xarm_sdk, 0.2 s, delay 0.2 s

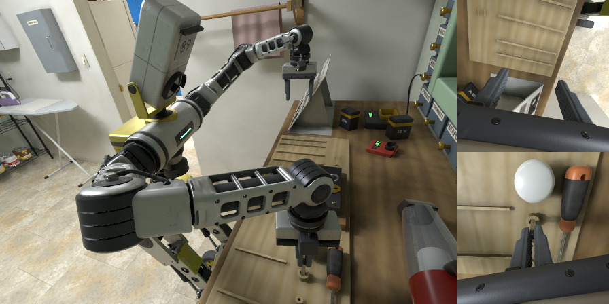R 488 -259 74, 0 0 -100, 98 18 0, 6. L 434 310 220, 0 0 -100, -100 9 0, 70. Base. Camera 491 -573 539, -33 79 -52, 94 31 -14
right.set_servo_cartesian([487.7, -258.6, 73.5, -179.8, 0.1, 100.2])
right.set_gripper_position(47)
left.set_servo_cartesian([434.3, 310.0, 220.3, 180.0, 0.0, -95.0])
left.set_gripper_position(540)
base.move(0.0, 0.0, 0.0)

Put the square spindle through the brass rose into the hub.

right.set_servo_cartesian([491.4, -192.6, 137.6, -179.8, 0.1, 100.2])
right.set_gripper_position(1)
left.set_servo_cartesian([434.1, 310.3, 220.4, 180.0, 0.0, -95.0])
